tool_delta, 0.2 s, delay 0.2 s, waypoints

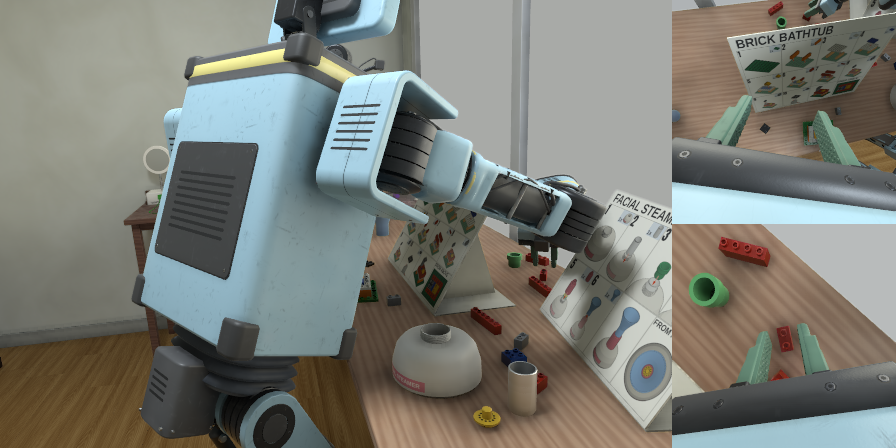R 497 430 1220, 22 88 42, 89 0 -47, 31. L 113 75 1390, 49 86 -14, -27 0 -96, 71. Base. Camera 478, -2 24 97, 100 7 0

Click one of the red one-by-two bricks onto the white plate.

R495498509 L500500501500499500500 B500500500
